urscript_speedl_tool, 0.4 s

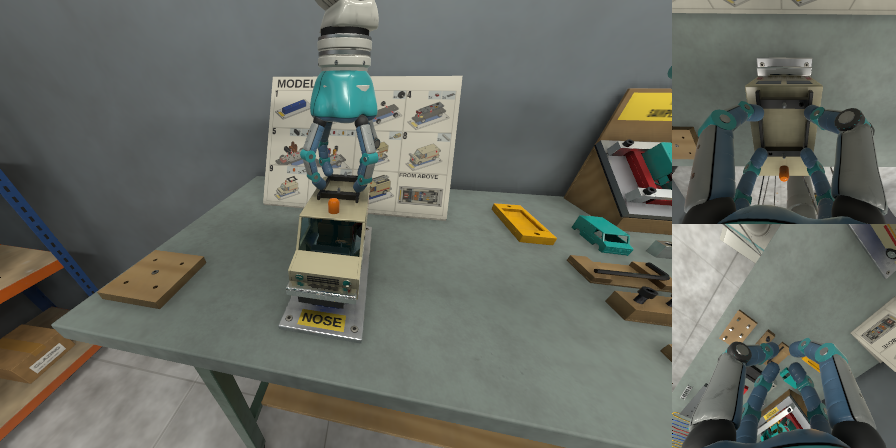R 279 -2 184, 0 100 0, 25 0 97, 20, tips 0 -17 123, 17 0 123, 0 17 123, -16 0 123. L 10 113 315, 0 100 0, 82 0 57, 60, tips 0 37 123, 37 0 123, 0 -36 123, -36 0 123. Base. Head 1 32. Camera 251, 0 53 85, 100 0 0

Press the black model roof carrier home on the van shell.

speedl(in_tool([0.000, -0.001, 0.000, 0.00, 0.00, 0.00]), a=5) # right
rq_move(214) # right
set_thumb([0.000, 0.000, 0.000]) # right
set_index([0.000, 0.000, 0.000]) # right
set_middle([0.000, 0.000, 0.000]) # right
set_ring([0.000, 0.000, 0.000]) # right
speedl(in_tool([-0.002, 0.000, 0.029, 0.00, 0.00, 0.00]), a=5) # left
rq_move(133) # left
set_thumb([0.000, 0.000, 0.000]) # left
set_index([0.000, 0.000, 0.000]) # left
set_middle([0.000, 0.000, 0.000]) # left
set_ring([0.000, 0.000, 0.000]) # left
set_base([0.000, 0.000, 0.000])
set_head([0.00, 0.00])
